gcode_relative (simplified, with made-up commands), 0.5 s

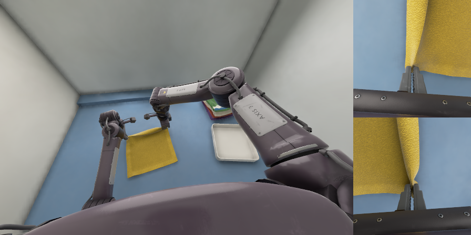R 539 2 40, 4 0 -100, 99 15 4, 5. L 503 243 40, 4 1 -100, -99 -15 -5, 4. Base. Camera 131 -10 688, 58 -9 -81, -16 -99 0

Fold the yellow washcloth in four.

T1 G91 G1 X-27.2 Y-5.2 Z47.9 A1.0 B-5.0 C0.4 S5.7
T2 G91 G1 X-29.5 Y-5.0 Z47.3 A0.7 B-5.0 C0.6 S4.6
